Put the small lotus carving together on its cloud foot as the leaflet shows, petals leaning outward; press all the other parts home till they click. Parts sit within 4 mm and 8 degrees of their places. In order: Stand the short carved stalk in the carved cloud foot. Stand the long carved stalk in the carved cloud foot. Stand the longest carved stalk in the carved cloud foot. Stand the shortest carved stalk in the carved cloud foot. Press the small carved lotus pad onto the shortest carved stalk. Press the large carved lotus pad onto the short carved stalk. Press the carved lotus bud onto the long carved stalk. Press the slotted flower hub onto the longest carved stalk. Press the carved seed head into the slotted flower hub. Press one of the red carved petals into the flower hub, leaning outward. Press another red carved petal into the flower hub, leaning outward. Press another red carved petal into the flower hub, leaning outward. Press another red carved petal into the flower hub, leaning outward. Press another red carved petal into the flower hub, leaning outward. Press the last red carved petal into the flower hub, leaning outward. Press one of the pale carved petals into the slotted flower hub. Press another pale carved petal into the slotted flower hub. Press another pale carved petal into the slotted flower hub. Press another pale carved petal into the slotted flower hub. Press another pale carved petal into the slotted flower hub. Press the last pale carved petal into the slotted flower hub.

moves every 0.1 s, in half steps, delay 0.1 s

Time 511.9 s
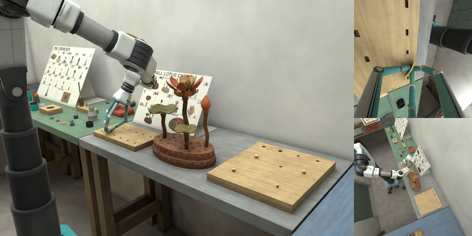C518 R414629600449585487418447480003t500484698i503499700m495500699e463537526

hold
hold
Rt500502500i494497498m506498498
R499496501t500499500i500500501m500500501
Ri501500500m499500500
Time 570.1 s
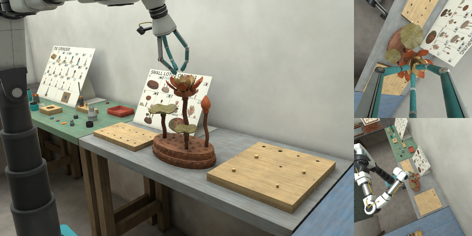C518 R499552538526593527562462568019t500484699i514508699m486508699e466486431

hold
R496492498t500494500i505503500m495503500
R497484500499500501500t500488500i510506500m490506500
R507468502494500505500t500484500i514508500m486508500e507490513
R521454508488500511500t500484500i515509500m485509500e521480535
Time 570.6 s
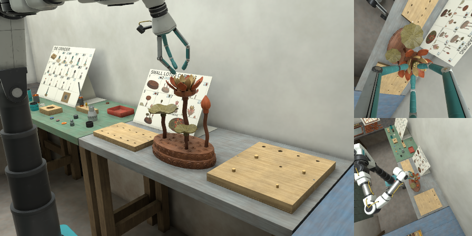C518 R499551538525593527563463569035t500475700i521512699m479512699e466486431

R540436517478500517500t500484500i515509500m485509500
R557424524471500524500t500483500i515509500m485509500
R565418530469500528500t500483500i515509500m485509500
R567424531469500528500t500483500i515509500m485508500
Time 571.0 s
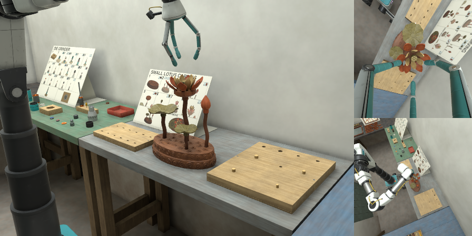C518 R506541540515598516566478572080t500453700i540523700m460523699e472481441

R553438528474500524500t500483500i515509500m485508500
R539452521479500519500t500485500i514508500m486508500
R521470511
R508484503493500504500
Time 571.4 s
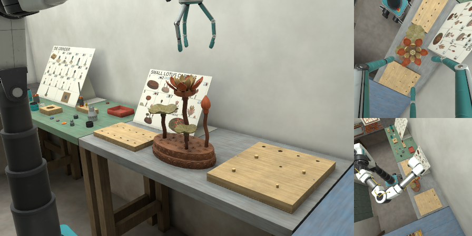C518 R514532543501600502567498574123t500432700i559534700m441534700e480476459

R500494500
hold
hold
hold
